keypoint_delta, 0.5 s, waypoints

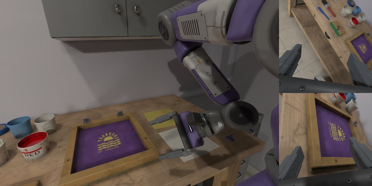R 48 274 336, -86 46 21, -23 -72 65, 94. L -62 -15 -191, -63 63 46, 36 -28 89, 94. Camera 1264, -1 33 94, 100 4 0

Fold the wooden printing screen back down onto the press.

R504481507490488482490488482 L500500500
